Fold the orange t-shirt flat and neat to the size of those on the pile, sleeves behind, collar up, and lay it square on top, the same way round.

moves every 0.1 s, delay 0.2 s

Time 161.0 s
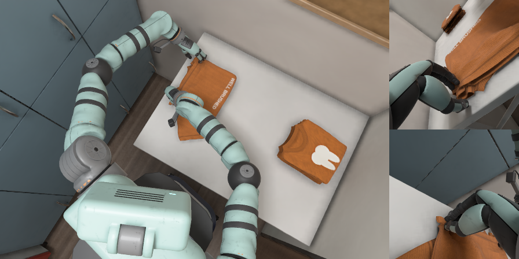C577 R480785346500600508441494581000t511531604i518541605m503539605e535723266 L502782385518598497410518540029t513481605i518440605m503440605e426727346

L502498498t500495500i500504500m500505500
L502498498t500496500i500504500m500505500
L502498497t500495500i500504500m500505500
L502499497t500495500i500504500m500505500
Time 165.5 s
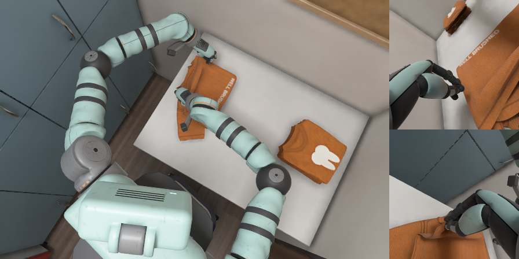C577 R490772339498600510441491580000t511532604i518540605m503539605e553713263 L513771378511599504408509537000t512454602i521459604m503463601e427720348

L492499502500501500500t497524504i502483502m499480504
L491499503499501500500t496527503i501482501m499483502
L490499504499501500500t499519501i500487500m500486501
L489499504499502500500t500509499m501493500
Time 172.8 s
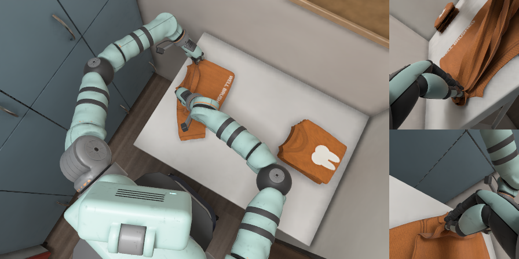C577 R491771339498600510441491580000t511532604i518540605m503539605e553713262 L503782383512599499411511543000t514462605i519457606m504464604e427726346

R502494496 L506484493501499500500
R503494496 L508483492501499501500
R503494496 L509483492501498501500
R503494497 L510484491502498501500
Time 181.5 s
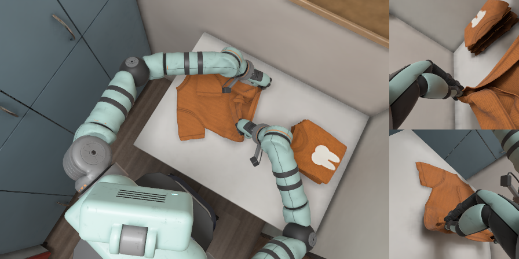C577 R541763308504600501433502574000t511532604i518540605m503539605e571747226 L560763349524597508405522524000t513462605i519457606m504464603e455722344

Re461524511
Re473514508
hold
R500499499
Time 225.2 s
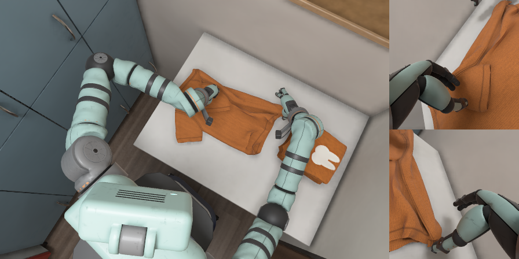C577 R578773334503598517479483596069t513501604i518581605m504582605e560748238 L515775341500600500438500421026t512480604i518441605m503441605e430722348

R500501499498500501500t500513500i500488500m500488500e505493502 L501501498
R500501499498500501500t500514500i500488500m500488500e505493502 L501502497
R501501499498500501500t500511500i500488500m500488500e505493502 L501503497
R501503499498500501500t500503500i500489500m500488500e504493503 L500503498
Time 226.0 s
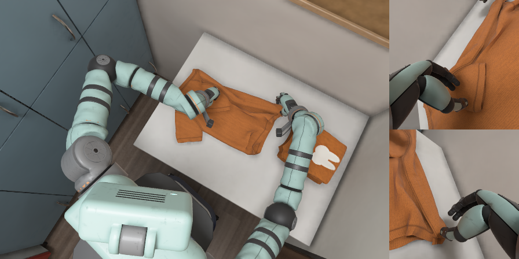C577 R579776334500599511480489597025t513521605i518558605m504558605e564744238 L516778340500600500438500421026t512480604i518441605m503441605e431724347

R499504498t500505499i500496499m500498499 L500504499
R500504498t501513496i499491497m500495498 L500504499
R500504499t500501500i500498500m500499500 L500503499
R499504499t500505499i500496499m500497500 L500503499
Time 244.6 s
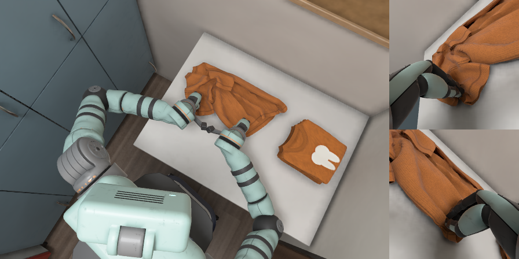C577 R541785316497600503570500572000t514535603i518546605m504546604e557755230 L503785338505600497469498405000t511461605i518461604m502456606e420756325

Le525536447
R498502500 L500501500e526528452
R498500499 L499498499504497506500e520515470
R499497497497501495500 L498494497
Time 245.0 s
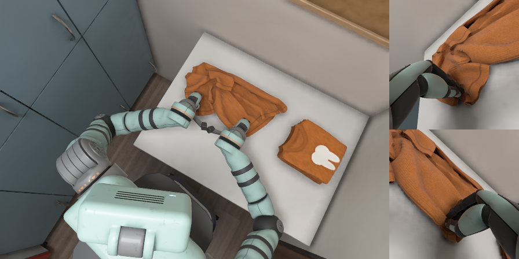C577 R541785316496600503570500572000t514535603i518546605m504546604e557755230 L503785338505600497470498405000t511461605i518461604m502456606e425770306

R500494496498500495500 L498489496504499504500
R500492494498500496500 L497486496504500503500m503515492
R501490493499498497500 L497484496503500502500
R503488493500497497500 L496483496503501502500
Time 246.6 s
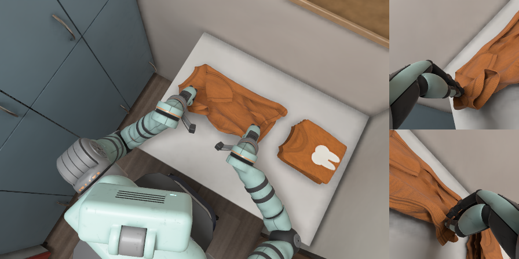C577 R549768306507599510553488584000t514535603i518547605m503546604e570751220 L497757335506599511454512412000t511461605i518461604m502456606e438772300

R506491494502497499500 L497485499502503500500
R506492495501498499500 L499486499502503499500e515500494
R505493496501498499500 L501487501502503498500e533502471
R504495497501498499500 L499491501501502500500e544501455
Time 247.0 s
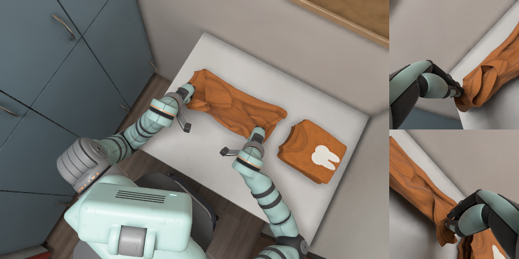C577 R552765304508599514548484586000t514535603i517547605m503546604e573749216 L496750335508599514450516415000t511461605i518461604m502456606e444772299

Le527498471
hold
hold
hold
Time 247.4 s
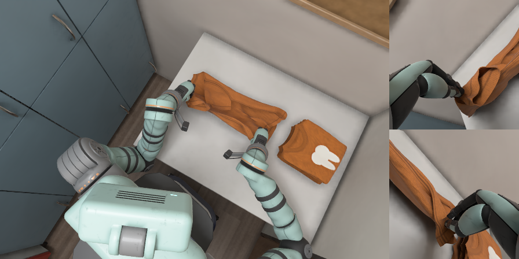C577 R554763303509598515546483587000t514535603i517547605m503546604e574748215 L497747335509599514448517416000t511461605i518461604m502456606e456772286

hold
hold
hold
hold
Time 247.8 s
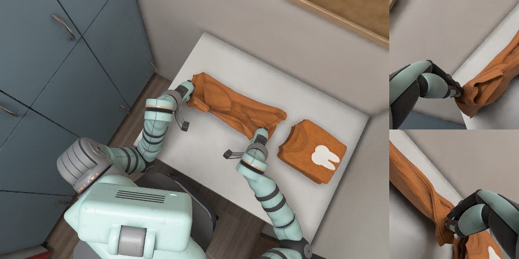C577 R554763303509599515546483587000t514535603i517547605m503546604e574748215 L496747336509599515448517416000t511461605i518461604m502456606e456772286

R499498499
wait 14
B495499503
B484498510
B474496517
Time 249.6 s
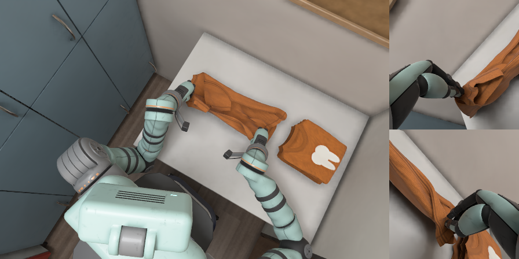C577 R553763303509599515546483587000t514535603i517547605m503546604e574748215 L496747336509599515448517416000t511461605i518462604m502456606e455772285

B473496517
L497496496501500500500 B483497510
hold
hold
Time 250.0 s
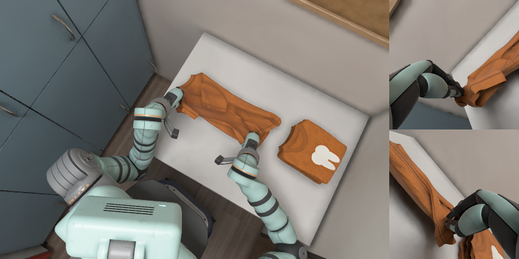C577 R543762297509598516542482589000t514535603i517547605m503546604e569748211 L484746327508598516452518414000t511461605i518462604m502456606e447772276

hold
hold
hold
hold
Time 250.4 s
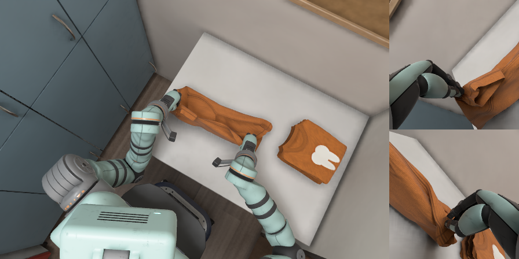C577 R545764299508599515542484589000t514535603i517547605m503546604e569748211 L486748329507599515452516414000t511461605i518462604m502456606e447772277

hold
L500500501
hold
hold
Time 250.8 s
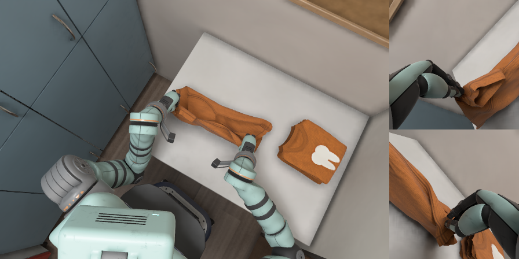C577 R544763298508598515542483589000t514535603i517547605m503546604e569748211 L485747328508598515452517414000t511461605i518462604m502456606e447772277

hold
R501494500 L501494501
R504491503501500499500 L504491504501501500500e504496511
R506490505 L506490506502501499500e500496517
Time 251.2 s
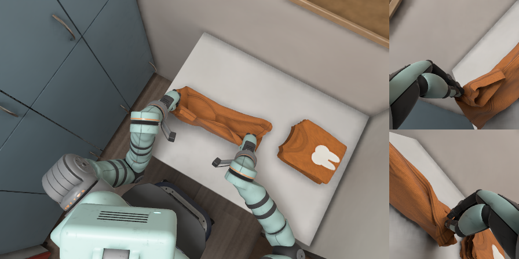C577 R544763298508599515542483589000t514535603i517547605m503546604e569748212 L485747328508599515452517414000t511461605i518462604m502456606e448771277

R507489506501500499500 L506489507e501495519
R507487506502500499500 L506487508501501499500e504493520
R508485506502499499500 L507485508502501499500e507492517
R509484507502499499500 L508485509502501499500e510491515
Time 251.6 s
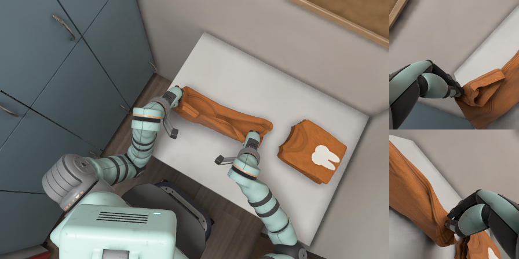C577 R547759301510598517542481589000t514535603i517547605m503546604e570745213 L488743331509598517451519415000t511461605i518462604m502456606e449769285

R509483508502500499500 L509484509502501499500e511490514
R510483508502500499500 L509482510502501499500e511489515
R510482509502500498500 L509481511503501499500e510488516
R510480510502500498500 L510481512503502499500e509487517
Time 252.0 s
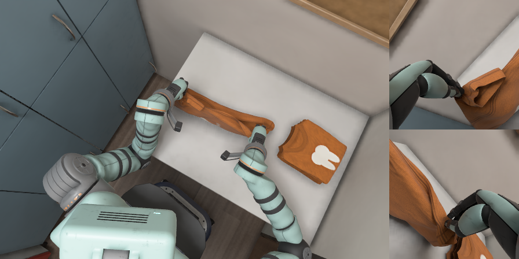C577 R552752305511598519541478588000t514535603i517547605m503546604e573741215 L492736336510598519450522416000t511461605i518462604m502456606e455764290

R511479511502499498500 L510480513503502499500e508486519
R511479511503499499500 L510479513503501498500e507485520
R511478512503500499500 L510478514503501498500e506485520
R511478513503500498500 L510477515503502499500e505483521
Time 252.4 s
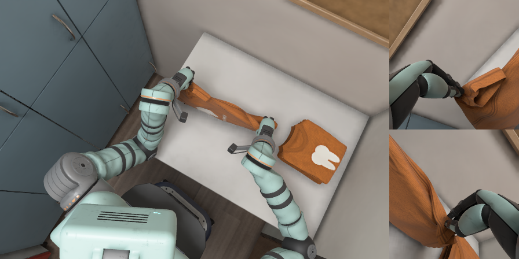C577 R557744310513597522540474588000t514535603i517547605m503545604e575736219 L497728342512597523448525418000t511461605i518462604m502456606e460758297

R510477513503499498500 L510477515503502499500e502482522
R509476514503499498500 L509476515503501498500e500483522
R509476514503500497500 L508475516504501498500e494482527
R509476514504500497500 L508475516504501497500e488481530
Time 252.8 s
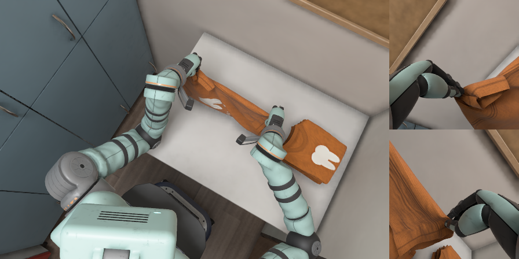C577 R562735316515595526538470587000t514535603i517547605m503545604e576730223 L503719349514596526447529421000t511461605i518462604m502456606e463750306

R508475515505499497500 L508474515504500497500
R508473515505499497500 L508473515505500497500
R509473514504500498500 L508473514505500497500
R508474514504500498500 L508473514505500497500
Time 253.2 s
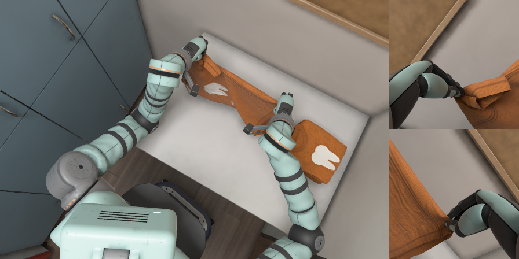C577 R566724323519593532536463586000t514535603i517547605m503545604e576724228 L507708357518594531447535423000t511461605i518462604m502456606e461741317

R508475514504499497500 L508474514505500497500
R508476514504499497500 L507474514504500498500
R508477514505499497500 L508475514504501498500
R509478513505500497500t503527485 L508477514505501497500
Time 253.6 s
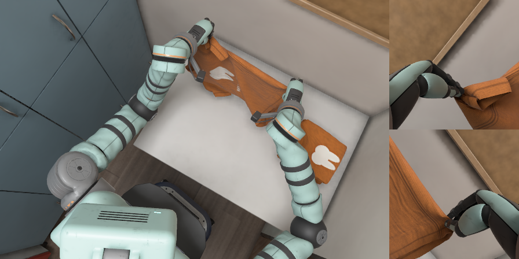C577 R571713330522590537534458584000t514535603i517547605m503545604e575717232 L511697364521591537449542425000t511461605i518462604m502456606e461732323

R508479513504500498500 L507478514505500497500
R508481514504499498500 L507480514504500497500
R508483514504499497500 L508483514504500498500
R508485513504500497500 L508484514504500498500
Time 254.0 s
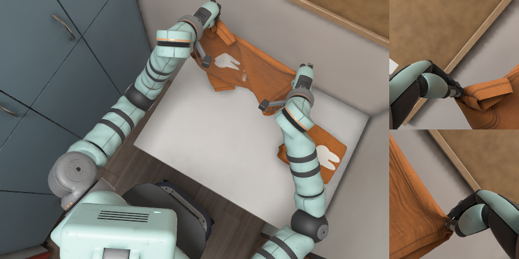C577 R575704337524587542532451581000t514535603i517547605m503545604e573712236 L515688371524587542450548428000t511461605i518462604m502456606e459724328

R508487513504500498500 L507486513504500497500
R508489513503500498500 L508488513504500497500
R508490512503500498500 L508489513504500498500
R507490512504500498500 L507490513504500498500
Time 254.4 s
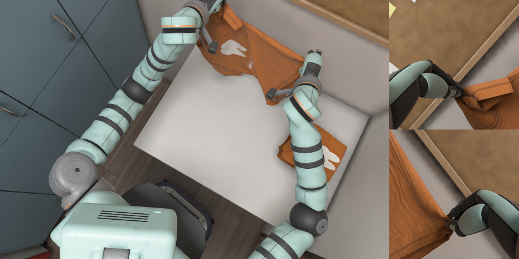C577 R579699344527584547530446579000t514536603i517547605m503545604e571707240 L519682378527584547452554431000t511461605i518462604m502456606e458718330

R507492511504500498500 L507492512503500498500
R507493510503500498500 L506492510503501498500
R506493509503500498500 L505493509503501498500
R505494508 L505494509503500499500
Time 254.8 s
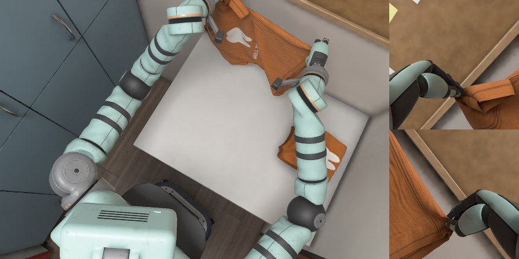C577 R583696350529581551528442576000t514536603i517547605m503545604e569704243 L523678385529581550454558433000t511461605i518462604m502456606e458714332

R504495506502500499500 L504495507502500499500
R502497503 L502496503502500499500
hold
hold
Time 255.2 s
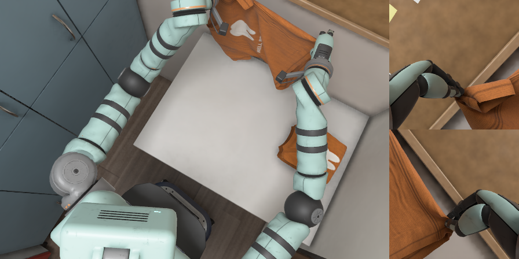C577 R585694354531579553527439575000t514536603i517547605m503545604e567702245 L525676389531579553454561435000t511461605i518462604m502456606e457712332

hold
hold
hold
hold
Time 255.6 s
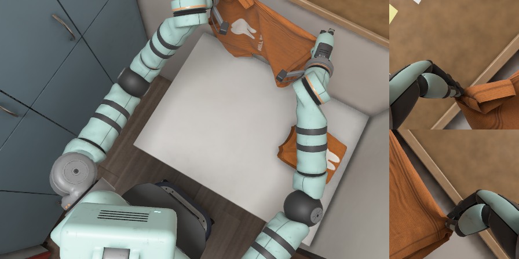C577 R585694354531579553527439575000t514536603i517547605m503545604e567702245 L526676389531579554454562436000t511461605i518462604m502456606e457712332

L499498498
R499498497
hold
hold
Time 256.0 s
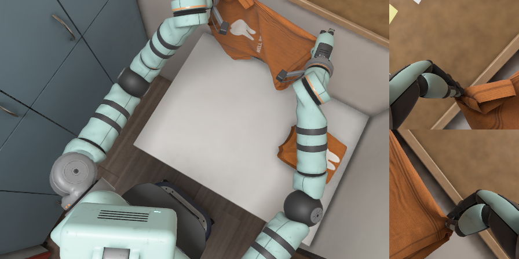C577 R585694354531579553527439575000t514536603i517547605m503545604e567702245 L525676389531579554455562436000t511461605i518462604m502456606e457712332

hold
hold
hold
hold
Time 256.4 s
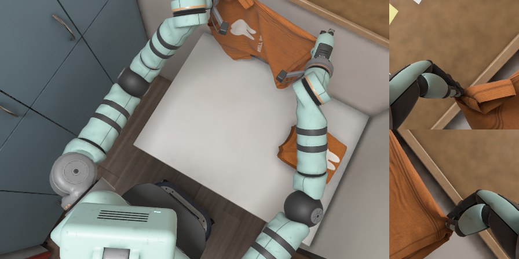C577 R585694354531579553527439575000t514536603i517547605m503545604e567702245 L525676389531579554455562436000t511461605i518462604m502456606e457712332

hold
hold
hold
hold
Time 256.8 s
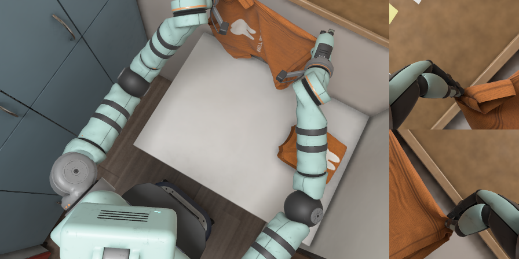C577 R585694354531579553527439575000t514536603i517547605m503545604e567702245 L525676389531579554455562436000t511461605i518462604m502456606e457712332

hold
hold
hold
hold
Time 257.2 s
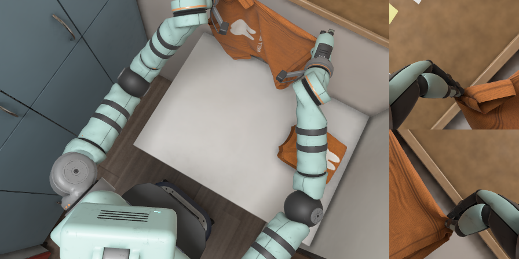C577 R585694354531579553527439575000t514536603i517547605m503545604e567702245 L525676389531579554455562436000t511461605i518462604m502456606e457712332

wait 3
R497503494500500501500 L497503493499500500500
R494508488499500501500 L494508488498500501500
R492512484498500501500 L491511485498500502500
R491514481497500502500 L490513482497500502500
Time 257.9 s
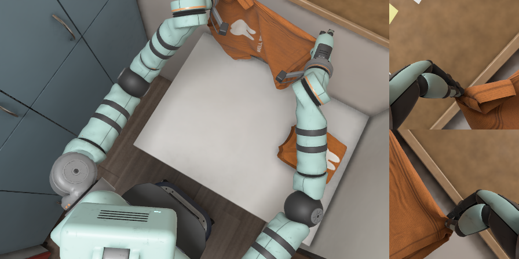C577 R584695353530579553527440575000t514536603i517547605m503545604e568705243 L525678387531579553454561435000t511461605i518462604m502456606e457715332

R490517479497500502500e509515488 L489516479496500502500
R488519477496500502500e509516486 L488518476496500502500
R487521475496500502500e508518485 L487520475496500502500
R486522474496500502500 L486521475496500503500
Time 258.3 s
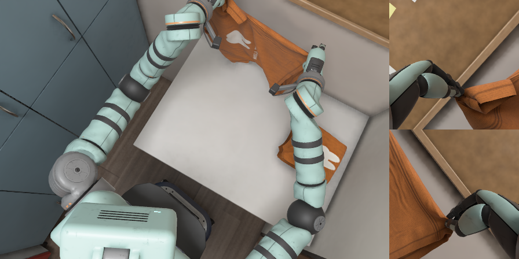C577 R580703345529582550529443577000t514536603i517547605m503545604e572712237 L520685380529582549453557433000t511461604i518462604m502456606e456724330

R486522474495501503500 L486521474495499503500
R487522474495501504500 L486521474495499503500
R487521475495501504500 L487520476495500503500e501520488
R488520477495501503500 L487519477495500503500e502518488
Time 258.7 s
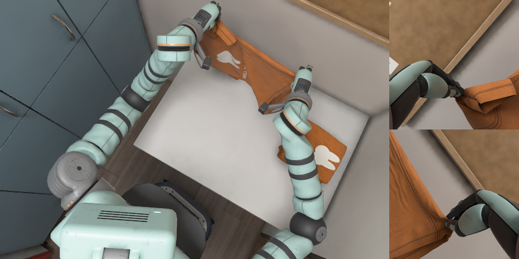C577 R574713334526586544532449580000t514536603i517547605m503545604e575721230 L514695368526586544451551429000t511461604i518462604m502456606e456734324

R489518480495501503500 L488518479495500503500
R490515482496501503500 L490515482496500503500
R492512485497501502500 L492511485497500503500
R494509488498500502500 L494509488497500502500
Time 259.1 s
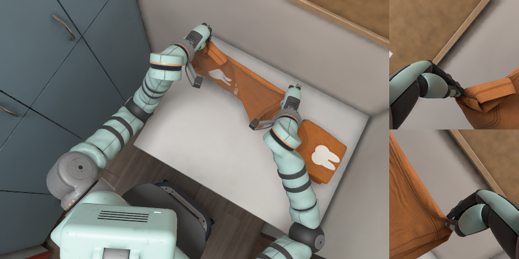C577 R569722324522590538535456583000t514535603i517547605m503545604e576727226 L508704359523590538449544426000t511460604i518462604m502456606e458742318

R496504493498500501500 L496505493
R498501497 L498500497
hold
hold
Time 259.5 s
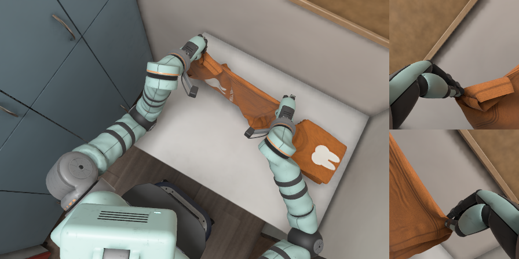C577 R567726320520591535536459584000t514535603i517547605m503545604e576729224 L506708355521591535448541425000t511460604i518462604m502456606e459745315

hold
hold
hold
hold
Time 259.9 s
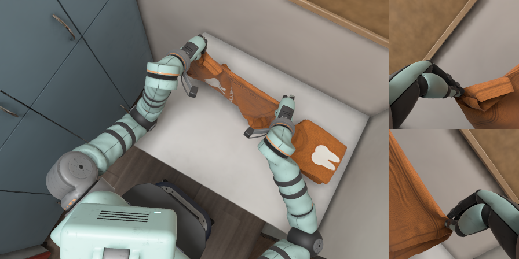C577 R567726320520591535536460584000t514535603i517547605m503545604e576729224 L506708355520591535448541425000t511460604i518462604m502456606e459745315

R499493499
R499488499
R499486500501499499500
R500485501
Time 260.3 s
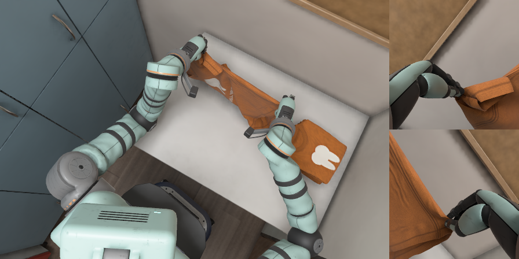C577 R567725320521591535536460584000t514535603i517547605m503545604e576728225 L506708355520591535448541425000t511460604i518462604m502456606e459745315

R500483501501499499500
R500483502
R501483503501499499500
R501483504
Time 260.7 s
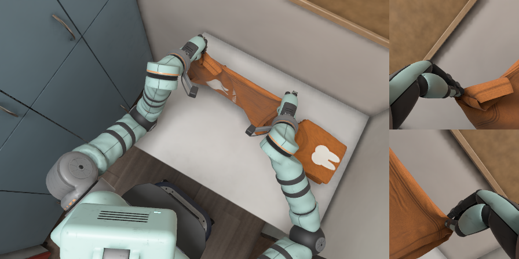C577 R567718321521591536535458584000t514535603i517547605m503545604e576724227 L506708355520591535448541425000t511460604i518462604m502456606e459745315

R501485504501499499500
R501487505501499499500
R502488508501498498500
R503489511501497498500
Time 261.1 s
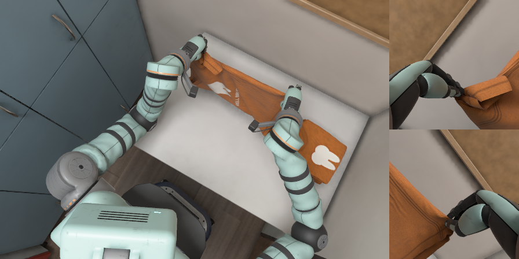C577 R568712323522590538533457584000t514535603i517547605m503545604e576720229 L506708355520591535448541425000t511460604i518462604m502456606e459745315

R504490515502497497500
R506490518502497497500
R507492520502497497500
R508493522502497497500
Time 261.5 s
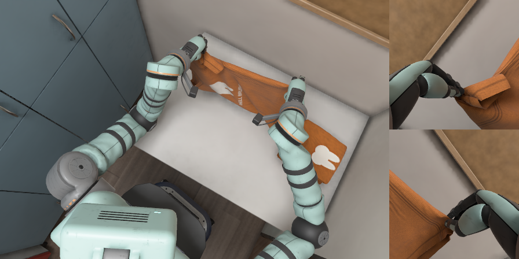C577 R570708330523589540528454584000t514536603i517547605m503545604e575717233 L506708355520591535448541425000t511460604i518462604m502456606e459745315

R508494522502497497500
R508496522502497498500
R508500524502497498500
R508504524502498497500
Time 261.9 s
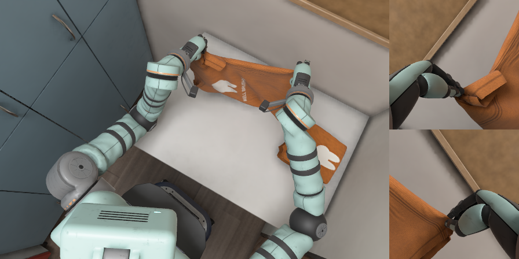C577 R574706340525587543522452585000t514536603i517547605m503545604e572712238 L506708355520591535448541425000t511460604i518462604m502456606e459745315

R506508516502499497500
R502512506
R499515494502501500500e503511493
R496516485501502502500
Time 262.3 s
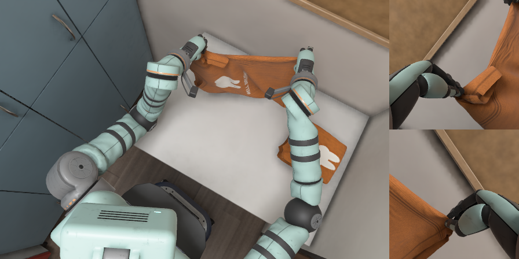C577 R577709349527585545518450584000t514536603i517547605m503545604e569712241 L506708355520591535448541425000t511459604i518461604m503457606e459745315

R495511480500503502500
R494505479499503503500
R494502479498503503500
R493501478498503503500
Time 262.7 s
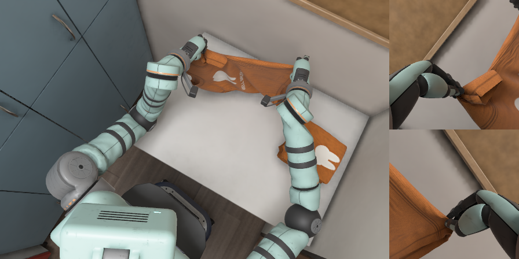C577 R576715343526585545522449583000t514536603i517547605m503545604e572718236 L506708355520591535448541425000t511458604i518461604m503458606e459744315

R492501478498502503500
R493501480498502503500
R493502481498502502500
R493502483498502502500
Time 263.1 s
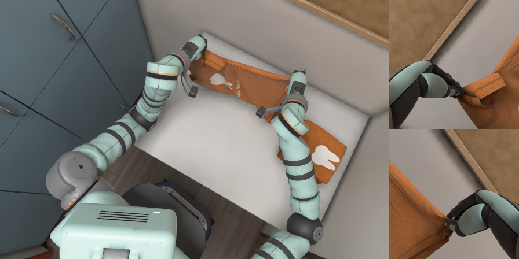C577 R572717334524588542528453584000t514536603i517547605m503545604e574722231 L506708355520591535448541425000t511458604i518461604m503458606e459744315

R493504484498502502500
R494504485498502502500
R494504486498502502500
R494503488
